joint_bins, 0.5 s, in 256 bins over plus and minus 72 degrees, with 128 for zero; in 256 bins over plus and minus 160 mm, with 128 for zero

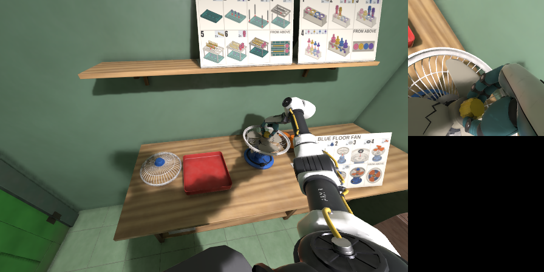R joints 46 51 55 60 -82 -42, 510 -607 213, 0 0 -100, 96 28 0, 23, tips 15 27 124, 24 66 125, 6 66 125, -10 43 56, -22 42 51. Torso joints 450. Base. Camera 72 -37 704, 72 -29 -63, -37 -93 0

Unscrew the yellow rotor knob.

114 131 145 124 136 157 83 128 104 135 130 143 131 128 142 132 128 128 128 128 128 128 128 128 128 128
